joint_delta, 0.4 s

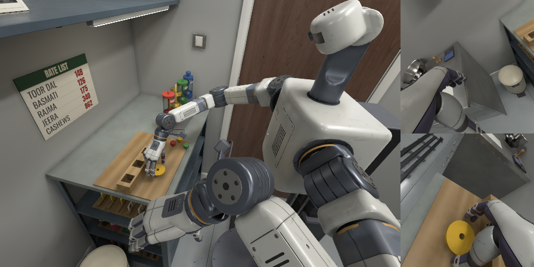R joints 55 41 -71 88 84 -51 -34, 554 -119 888, 0 1 -100, 33 94 1, 77, tips 15 1 124, 24 93 126, 6 93 126, -10 41 66, -21 39 60. L joints 121 88 -97 140 -100 82 -127, 400 310 1185, 0 0 -100, -100 0 0, 96, tips 15 12 123, 21 -106 124, 4 -106 125, -13 -107 122, -28 -104 102. Torso joints 778. Base. Camera 350 499 1589, 2 -79 -61, -99 -9 7

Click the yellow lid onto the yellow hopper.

R491495499489498509490486t500508500i500495500m500492500l500500499 B500500500
